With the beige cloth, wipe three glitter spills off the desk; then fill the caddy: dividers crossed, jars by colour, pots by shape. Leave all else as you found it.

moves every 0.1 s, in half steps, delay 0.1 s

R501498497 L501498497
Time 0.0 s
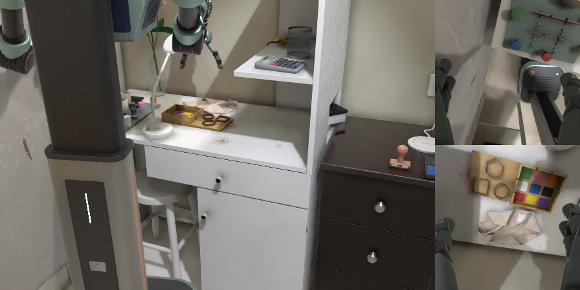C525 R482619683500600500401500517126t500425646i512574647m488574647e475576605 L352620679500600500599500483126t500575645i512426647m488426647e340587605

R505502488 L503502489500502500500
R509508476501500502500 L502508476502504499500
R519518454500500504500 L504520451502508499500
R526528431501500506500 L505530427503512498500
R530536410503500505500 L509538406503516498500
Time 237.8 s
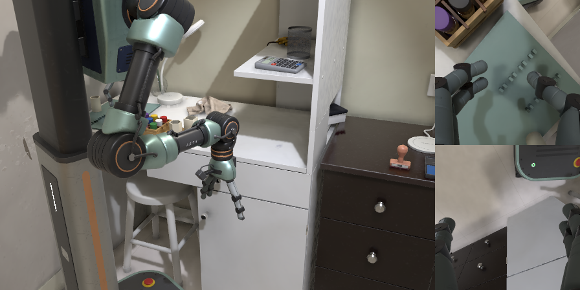C525 R499674523500600500436500577126t500425646i512574647m488574647e443606468 L397655683494595470404486475048t500533645i512468646m488468647e344570653

L441500542493538497500
L441498542495540499500
L445496540493540497500
L446494542493538497500
L450494541493538497500
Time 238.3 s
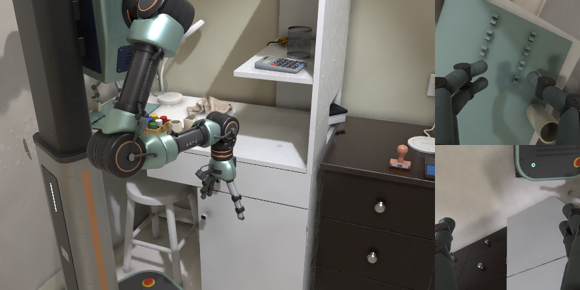C525 R499674523500600500436500577126t500425646i512574647m488574647e443606468 L382655694486593467401489510048t500533645i512468646m488468647e345570654

L453494542492538495500
L457492544492540495500
L460490547494540494500
L468492547495538496500
L475492548493538497500
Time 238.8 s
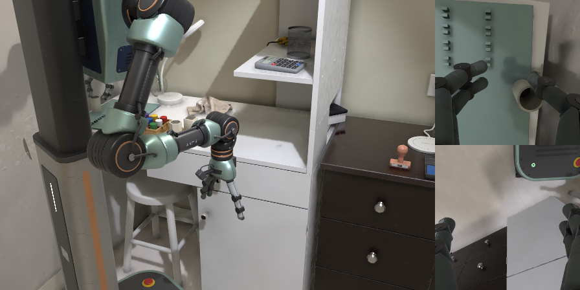C525 R499674523500600500436500577126t500425646i512574647m488574647e443606468 L370654707479592467411496546048t500533645i512468646m488468647e351576656

L480494545493536497500
L486496539496532498500
L490500527497524499500
L495504515497516499500
L497506507
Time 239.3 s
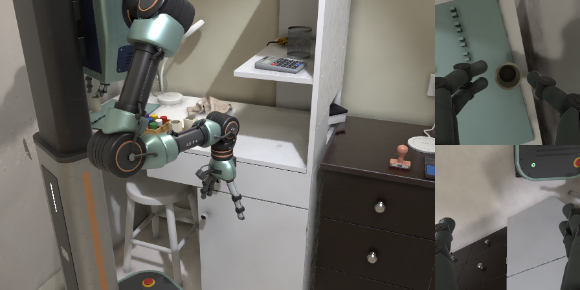C525 R499674523500600500436500577126t500425646i512574647m488574647e443606468 L367654715474591468423501564048t500533645i512468646m488468647e362581659

hold
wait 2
L501496497
hold
L501502497
L500512496
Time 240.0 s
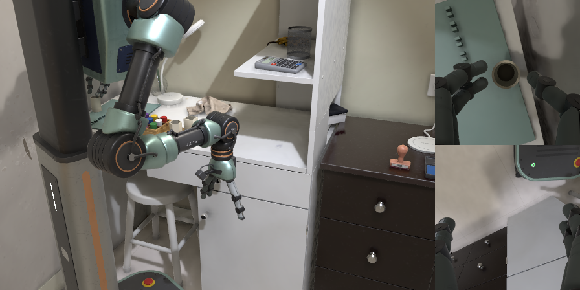C525 R499674523500600500436500577126t500425646i512574647m488574647e443606468 L367655715474591468423500564048t500533645i512468646m488468647e363582659

L500520496
L501520497
L502518499t500495500i500505500m500505500
L501516497
L499510498t500495500i500505500m500505500
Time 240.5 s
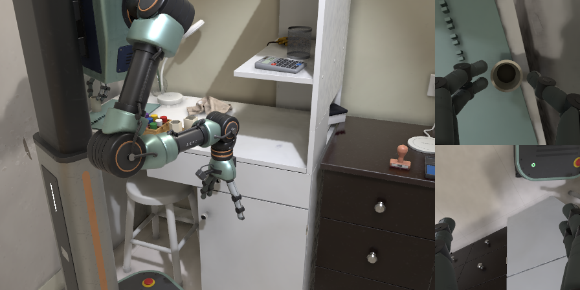C525 R499674523500600500436500577126t500425646i512574647m488574647e443606468 L367660715474591468423500564044t500531645i512470646m488470647e366584659

L501504497t500495500i500505500m500505500
Lt500495500i500505500m500505500
Lt500495500i500505500m500505500
Lt500498499i500501499m500502499
Lt500493498i500505499m500505499
Lt500488496i500508497m500509497
Lt500487496i500510497m500510497
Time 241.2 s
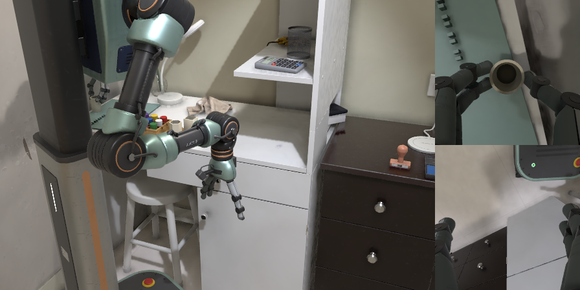C525 R499674523500600500436500577126t500425646i512574647m488574647e443606468 L367661715474591468423500564033t500525645i512475646m488475647e366585659

Lt500487496i500510497m500511497
hold
hold
hold
L500496496
hold
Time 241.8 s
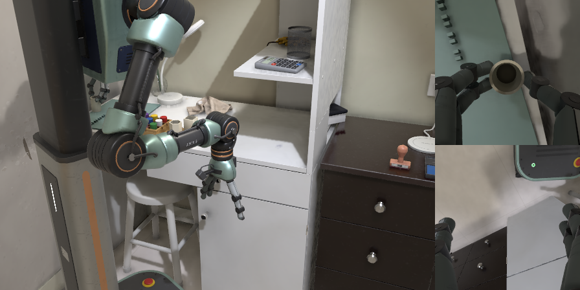C525 R499674523500600500436500577126t500425646i512574647m488574647e443606468 L367661715474591468423500564032t500525645i512476646m488476646e366585659

L501496497502500499500
hold
L499496498
L501488497
L503480493501498502500
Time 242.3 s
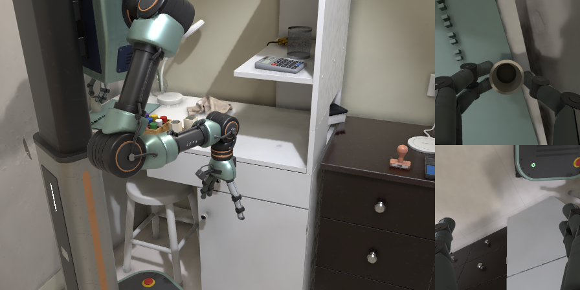C525 R499674523500600500436500577126t500425646i512574647m488574647e443606468 L367660715474591469423500564032t500525645i512476646m488476646e365584658

L512478481503492501500
L523482468504486500500
L539486449506480499500
L552486434508472498500
L563490423508466498500
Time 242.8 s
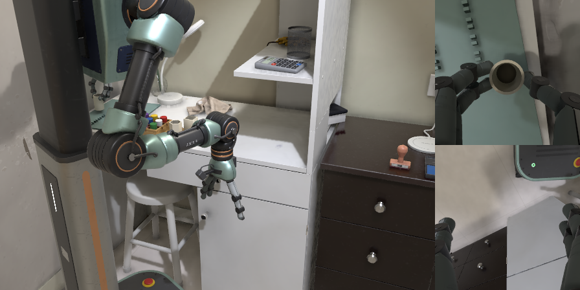C525 R499674523500600500436500577126t500425646i512574647m488574647e443606468 L374656705478593470415497552032t500525645i512476646m488476646e353580655

L569492420507462496500
L576492420507460496500
L580488422507460496500
L584480429505458497500
L584474438502458496500
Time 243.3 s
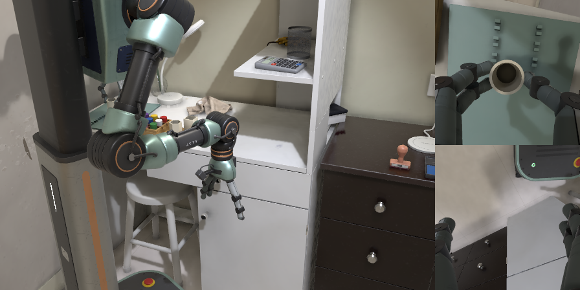C525 R499674523500600500436500577126t500425646i512574647m488574647e443606468 L394654686490595471402496521032t500525645i512476646m488476646e344570653

L586468444502460496500
L587462446502460496500
L589460447501460495500
L590462449499458494500
L590468451497460495500
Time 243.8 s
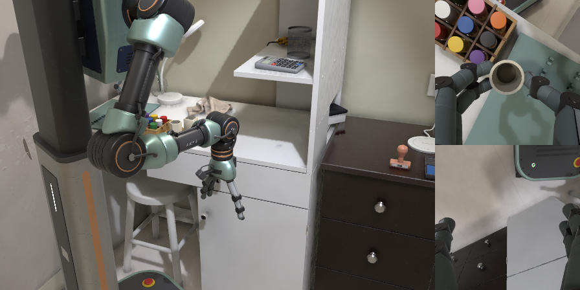C525 R499674523500600500436500577126t500425646i512574647m488574647e443606468 L417645673504596471401500485032t500525645i512476646m488476646e346573653

L588476452497460495500
L591484453497460495500
L589492454496460493500
L586502456494462494500
L580512459492462495500
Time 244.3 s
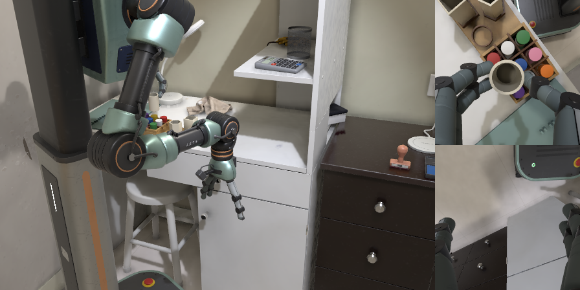C525 R499674523500600500436500577126t500425646i512574647m488574647e443606468 L440642661519594472412503452032t500525645i512476646m488476646e358596643

L572524464492462495500
L563538469492462495500
L547544477492466495500
L532546483493472497500
L517540490495480499500
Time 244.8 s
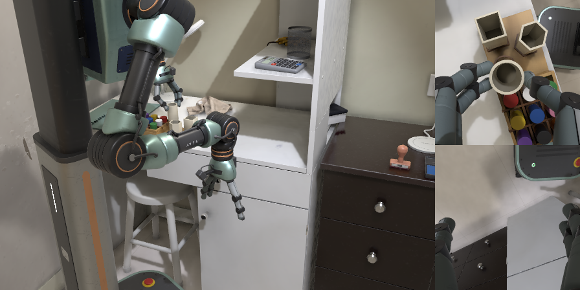C525 R499675523500600500436500577126t500425646i512574647m488574647e443606468 L455652655530591473431501428032t500525645i512476646m488476646e370611629

L509532495497490499500
L503518498500496500500
hold
hold
hold
L499500498502500503500
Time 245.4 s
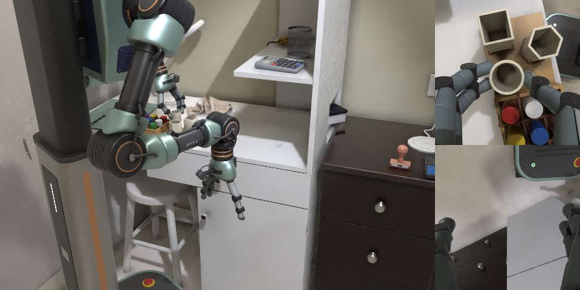C525 R499675523500600500436500577126t500425646i512574647m488574647e443606468 L456656654532591473435500424032t500525645i512476646m488476646e372612626

L499502498503500505500
L502506499
L499510498
L499514498
L499512498
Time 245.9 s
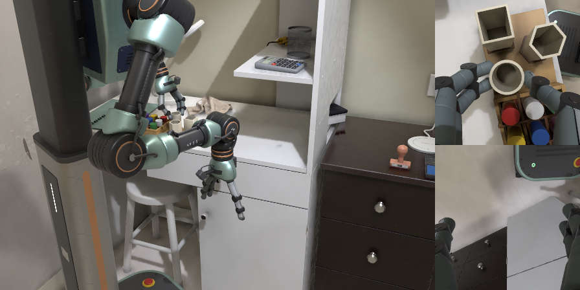C525 R499675523500600500436500577126t500425646i512574647m488574647e443606468 L456659654530592474435500424032t500525645i512476646m488476646e374614624

L500508500
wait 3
Lt500493498i500505499m500505499
Lt500501500i500501500m500501500
Lt500502500i500498500m500499500
L499498498t500502500i500497500m500497500
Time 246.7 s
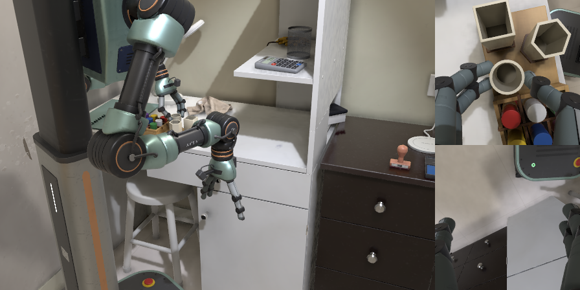C525 R499675523500600500436500577126t500425646i512574647m488574647e443606468 L456660654530592474435500424036t500528645i512475646m488475647e374614624

Lt500502500i500497500m500497500
L499498498
Lm500498500
Lt500501500i500499500
L499494498
L499488498t500501500
L499482498i500499500
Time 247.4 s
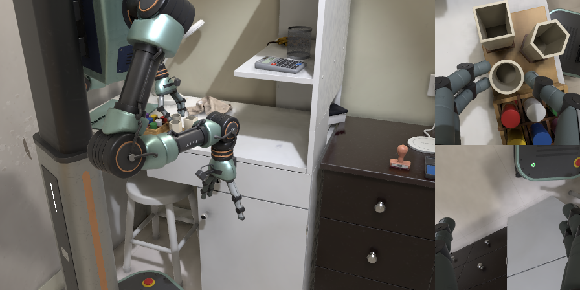C525 R499675523500600500436500577126t500425646i512574647m488574647e443606468 L456659654530592474435500424041t500530645i512472646m488472647e374614624

L500478500
L497478499501498502500
L492480498503496505500
L485484498506492510500t500508500i500492500m500491500
L477486497510488517500t500517500i500483500m500483500
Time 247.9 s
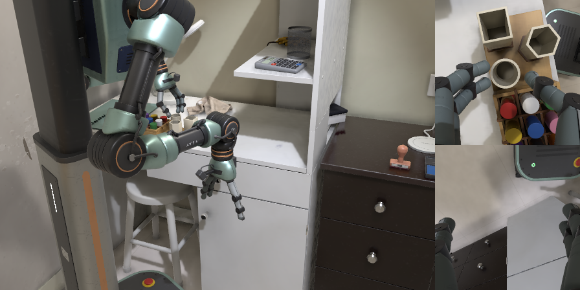C525 R499675523500600500436500577126t500425646i512574647m488574647e443606468 L454654654526594478438499422050t500534645i512467646m488467647e373613625

L472490496512486521500t500524500i500476500m500476500
L469492495513486522500t500523500i500473500m500473500
L469492495512484521500t500528500i500475500m500475500
L469492495514484520500t500522500i500483501m500483500
L472494496514486520500t500515499i500487500m500487499
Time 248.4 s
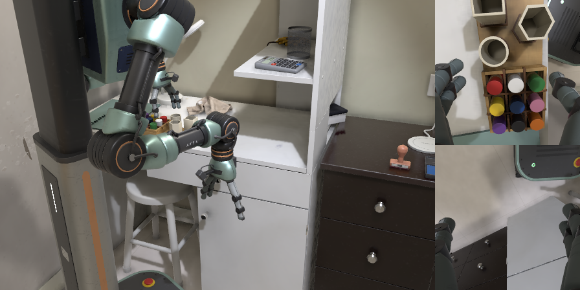C525 R499675523500600500436500577126t500425646i512574647m488574647e443606468 L446652653510599492449498414124t500573646i512431647m488432647e374615620

L472494496513486518500t500505499i500493499
L477500497511488514500
L485510498508492509500
L492516498504496507500
L496518498502498503500
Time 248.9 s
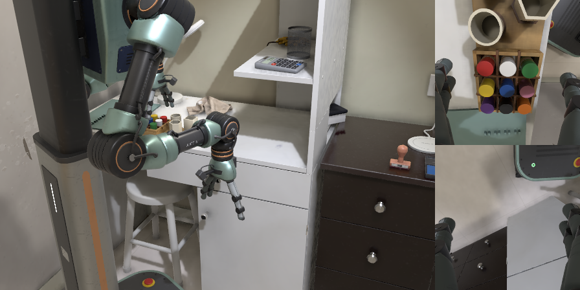C525 R499675523500600500436500577126t500425646i512574647m488574647e443606468 L442654653501600499456500410126t500575645i512426646m488426647e377617613

L497516499
L499514498
L500512500
L500512500
L500510500
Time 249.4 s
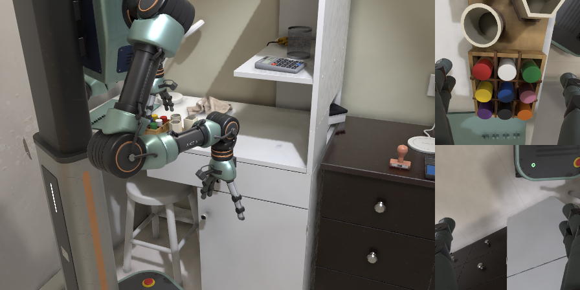C525 R499675523500600500436500577126t500425646i512574647m488574647e443606468 L442658653500600500456500410126t500575645i512426646m488426647e377618611

L499510498
L499510498
L499510498
L500508500
hold
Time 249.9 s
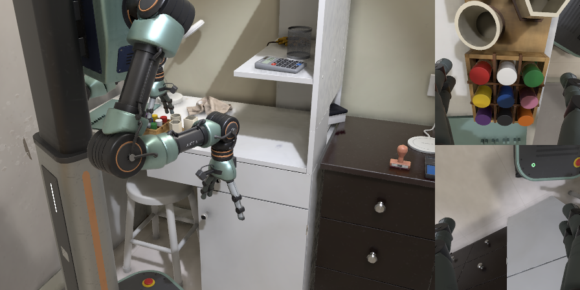C525 R499675523500600500436500577126t500425646i512574647m488574647e443606468 L442661653500600500456500410126t500575645i512426646m488426647e377618610

hold
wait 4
L498500501
hold
hold
L499498498
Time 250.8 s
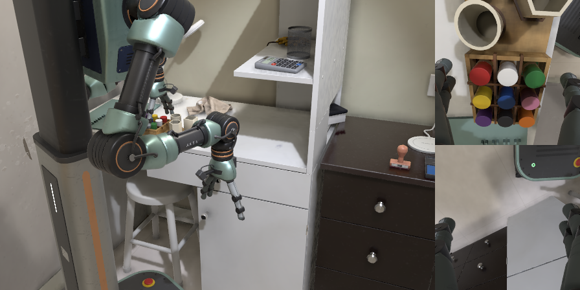C525 R499675523500600500436500577126t500425646i512574647m488574647e443606468 L441661653500600500456500410126t500575645i512426646m488426647e377618610

L499500498
L499508498
L500518500
L500528500
L499530498t500495500i500505500m500504500
L499526498t500494500i500506500m500505500
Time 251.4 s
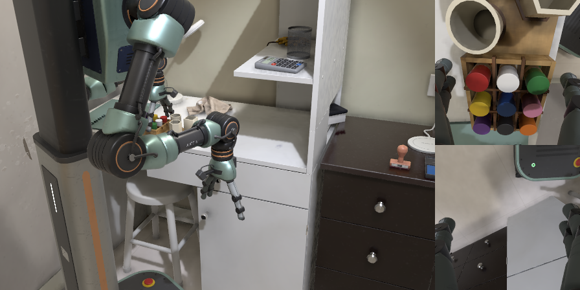C525 R499675523500600500436500577126t500425646i512574647m488574647e443606468 L442667653500600500456500410126t500572646i512429647m488429647e377618608

L499518498t500495500i500505500m500505500
L500510500t500496500i500505500m500504500
Lt500497500i500505500m500505500
Lt500497500i500505500m500504500
L499498498t500497500i500501500m500504500
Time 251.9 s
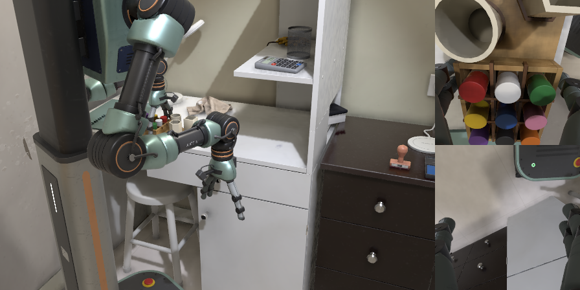C525 R499675523500600500436500577126t500425646i512574647m488574647e443606468 L442669653500600500456500410114t500567645i512436646m488436647e377618607

Lt500496502i500505501m500503501
Lt500482504i500515503m500514503
Lt500468503i500527503m500525503
Lt500464501i500530502m500529502
Lt500464500i500531501m500529501
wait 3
L501492502
L506486506
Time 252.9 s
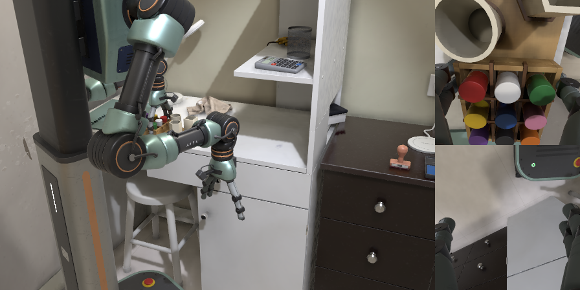C525 R499675523500600500436500577126t500425646i512574647m488574647e443606468 L442669653500600499456500410110t500564646i512437647m488437647e377618607

L521486520
L538488533
L549488543
L554488547
L555490549
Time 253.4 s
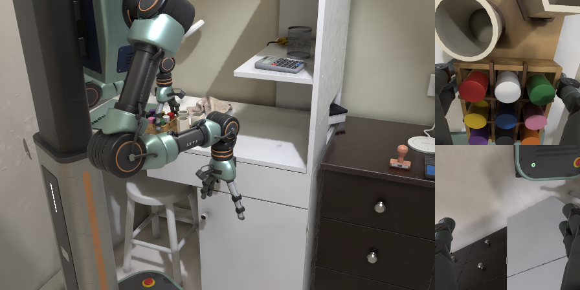C525 R499675523500600500436500577126t500425646i512574647m488574647e443606468 L452667663500600499456499410110t500564646i512437647m488437647e389619614

L555492549
L555492549
L554494547
L551494547
L547494544
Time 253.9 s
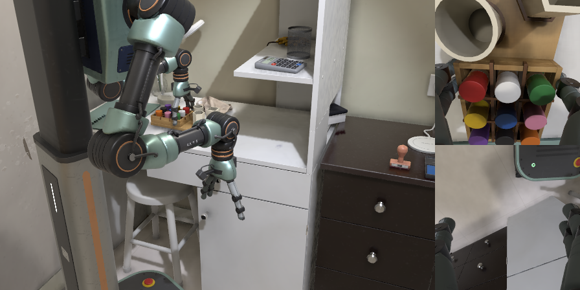C525 R499675523500600500436500577126t500425646i512574647m488574647e443606468 L465667675500600499456499410110t500564646i512437647m488437647e405616624

L536498532
L518504515
L505502504
L502496499
hold
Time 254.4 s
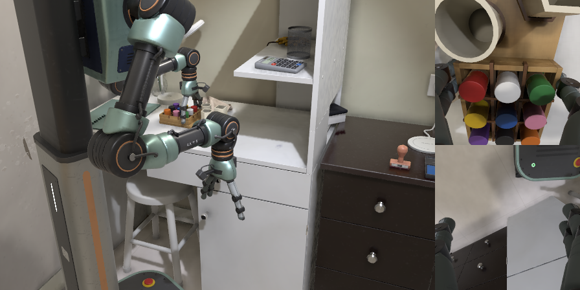C525 R499674523500600500436500577126t500425646i512574647m488574647e443606468 L470669680500600500456500410110t500564646i512437647m488437647e411613627

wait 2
L499498498t500473502i500523502m500522502
Lt500491501i500508501m500507501
Lt500501500i500499500m500499500
L497498499t500502500i500498500m500498500
Lt500503500i500497500m500497500
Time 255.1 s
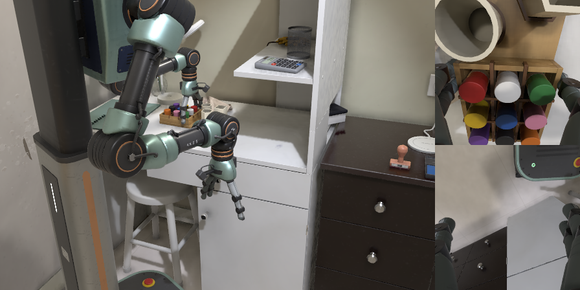C525 R499675523500600500436500577126t500425646i512574647m488574647e443606468 L470669680501600500456500410116t500568646i512435647m488435647e411613627

Lt500503500i500496500m500496500
Lt500504500i500496500m500496500
hold
Lt500501500
hold
L499496498t500502500i500498500m500498500
L499482498t500502500
L499464498i500498500m500498500
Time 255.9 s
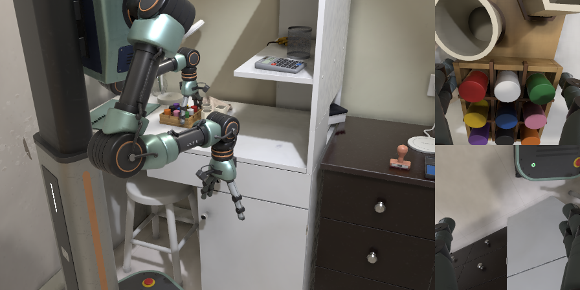C525 R499675523500600500436500577126t500425646i512574647m488574647e443606468 L470668680500600500456500410126t500573646i512429646m488429647e411613627

L499448498
L500438500
L498440504503502501500
L493448509503506501500t500502500i500498500m500498500
L485468523507516500500
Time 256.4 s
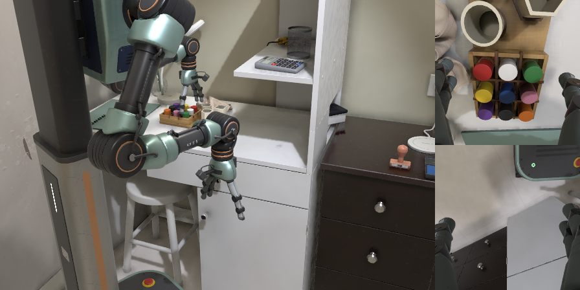C525 R499675523500600500436500577126t500425646i512574647m488574647e443606468 L470655680500600501455501410126t500574646i512428646m488428647e411612629

L479486536511526498500t500501500
L474496546513534499500
L472498551514538501500
L472502551517538501500
L472504551517536501500
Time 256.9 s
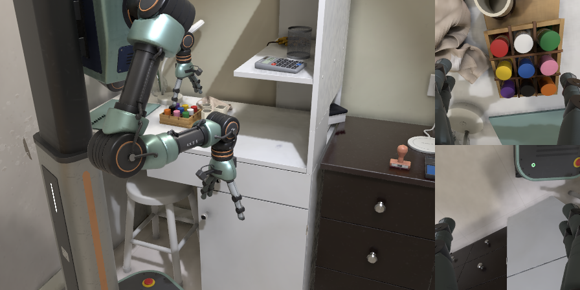C525 R499675523500600500436500577126t500425646i512574647m488574647e443606468 L464652691502599511434510426126t500575646i512426646m488426647e404611634

L472504551517536501500
L471504552518538503500
L471508552519538505500
L471510552519536505500
L472510551519534505500
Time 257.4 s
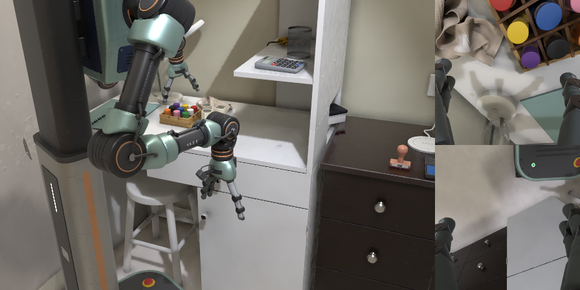C525 R499675523500600500436500577126t500425646i512574647m488574647e443606468 L457654705505597525413517454126t500575646i512426646m488426647e395610638

L472512551520536507500
L471514552518536508500
L471514552520536509500
L472514551521534508500
L472514551522534510500
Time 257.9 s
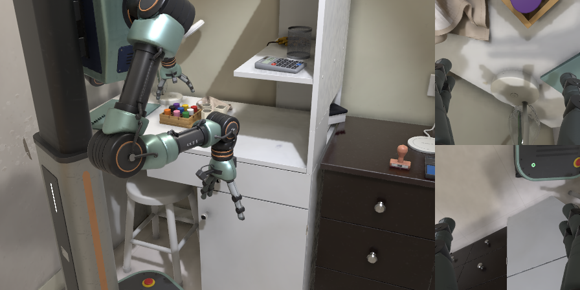C525 R499675523500600500436500577126t500425646i512574647m488574647e443606468 L450658719509592539402515486126t500575646i512426646m488426647e388608641

L470516551523532512500
L471516550522532513500
L474514546519530512500
L478510541518526510500
L483508531514518508500
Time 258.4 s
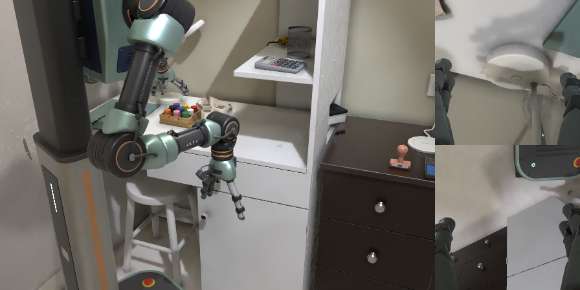C525 R499675523500600500436500577126t500425646i512574647m488574647e443606468 L444662733512585552401505516126t500575646i512426646m488426647e384606643

L490506518510510506500
L493500509507506503500
hold
L499496498500500500500
hold
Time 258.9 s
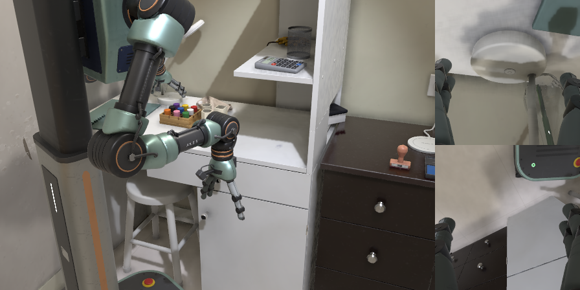C525 R499675523500600500436500577126t500425646i512574647m488574647e443606468 L442664737513582556403500523126t500575646i512426646m488426647e384606643

L500500500
L500510507
L501520518
L504528526
L506530526t500496500i500505500m500505500
L506526522t500495500i500506500
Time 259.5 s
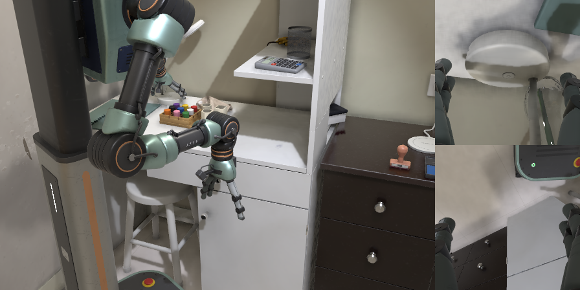C525 R499675523500600500436500577126t500425646i512574647m488574647e443606468 L442669741513582555403500523126t500575646i512426646m488426647e390605645

L502518515t500495500i500505500m500505500
L501508506t500496500i500505500m500504500
Lt500497500i500505500m500504500
Lt500497500i500505500m500504500
Lt500497500i500505500m500504500
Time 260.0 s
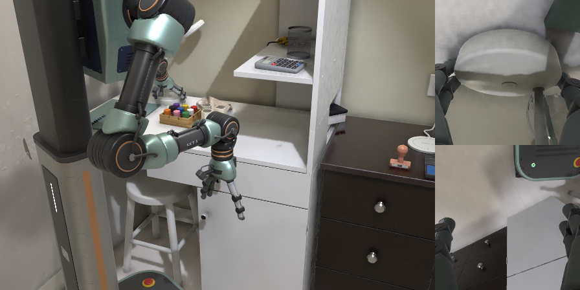C525 R499675523500600500436500577126t500425646i512574647m488574647e443606468 L443672744514582555403500523115t500567646i512435646m488435647e393604647

Li500506500m500504499
Lt500501500i500501501m500499500
L497498499t500488503i500511503m500508502
Lt500473503i500521503m500519503
Lt500463501i500530502m500529502
hold
Lt500464500i500532501m500530501
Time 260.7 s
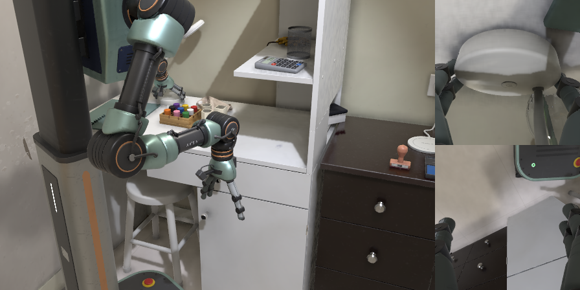C525 R499675523500600500436500577126t500425646i512574647m488574647e443606468 L443672744514582555403500523108t500563647i512437647m488438647e393604647

hold
L499496498
L499486498
L499472494
L498456480500496500500
L495450464497490499500
L485452460495486499500
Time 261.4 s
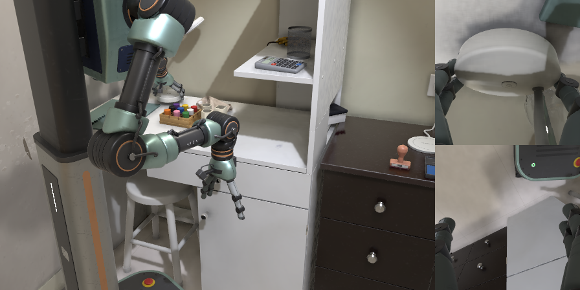C525 R499674523500600500436500577126t500425646i512574647m488574647e443606468 L442665739511583554402500519108t500563647i512438647m488438647e388605645

L478456467496486498500
L475468482497488499500
L479480496497492499500
L489488502
L495492499500498500500
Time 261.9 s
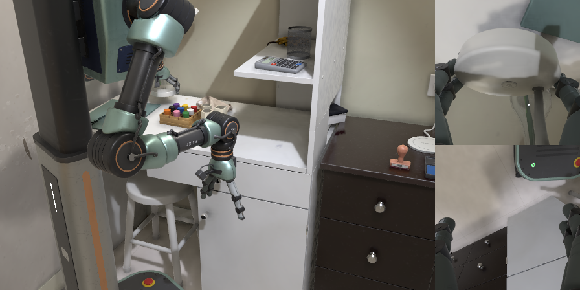C525 R499674523500600500436500577126t500425646i512574647m488574647e443606468 L437660737507584553401501511108t500563647i512438647m488438647e382604645

hold
hold
hold
hold
L501496497 B500497495
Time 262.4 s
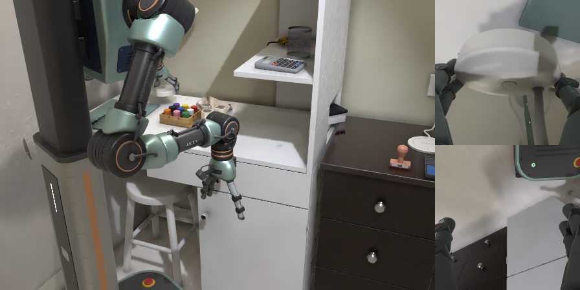C525 R499674523500600500436500577126t500425646i512574647m488574647e443606468 L437660737507584553401501511108t500563647i512438647m488438647e382604645

B501487482
B503474464
B504462447
B503456438
B503454435
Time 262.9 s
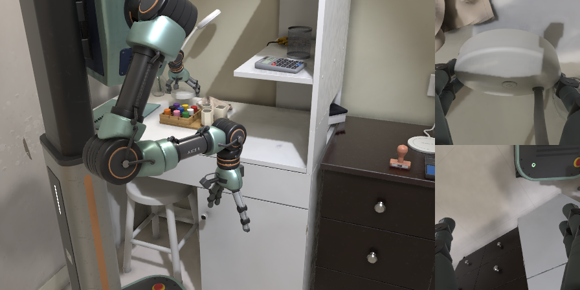C525 R506675502500600500448500585126t500425646i512574647m488574647e443606454 L474660722514584552403501525108t500563647i512438647m488438647e406605639

Lt500462499i500532500 B503458441
B503467452
L491500505499500498500 B501480470
hold
L494500506
